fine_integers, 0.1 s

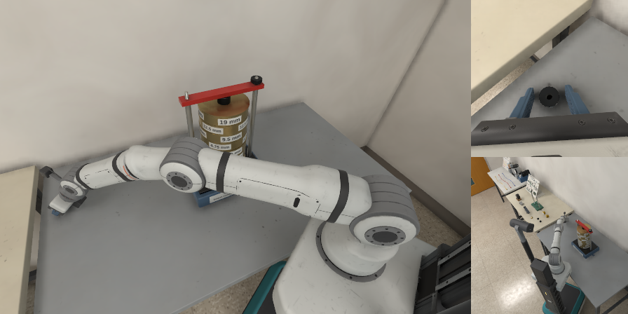R 880 328 777, 60 24 -77, 37 -93 0, 54. Base. Camera 150 394 1489, 39 -59 -70, -82 -57 3
88021,32769,77677,-27848,-5276,-10107,5384,0,0,0

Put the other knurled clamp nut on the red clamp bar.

88046,32778,77709,-27840,-5275,-10123,1484,-11,0,1
